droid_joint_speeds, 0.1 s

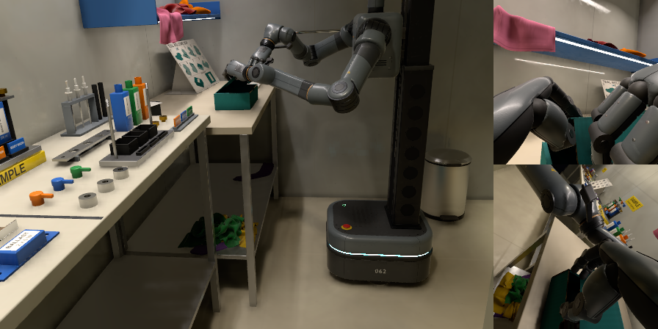R joints 52 38 -45 119 58 -70 -1, 533 48 927, 25 3 -97, 28 96 10, 52, tips 17 12 123, 27 81 124, 6 81 124, -15 78 120. L joints 20 48 -30 113 34 -13 60, 632 81 947, 34 -81 -47, -82 -1 -57, 2, tips 14 -31 123, 23 -46 123, 6 -51 124, -13 -55 121. Torso joints 546. Base. Camera 263 1885 1187, 17 -93 -33, -98 -17 -5

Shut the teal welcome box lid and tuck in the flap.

[0.01, -0.01, 0.00, -0.03, 0.01, 0.00, -0.01, 0.46, 0.000, 0.000, 0.000, 0.000, 0.000, 0.000, 0.000, 0.000, 0.000, 0.000, 0.000, 0.000, 0.00, 0.00, 0.00, 0.00, 0.01, 0.00, 0.00, 1.00, 0.000, 0.000, 0.000, 0.000, 0.000, 0.000, 0.000, 0.000, 0.000, 0.000, 0.000, 0.000, 0.000, 0.000, 0.000, 0.00]
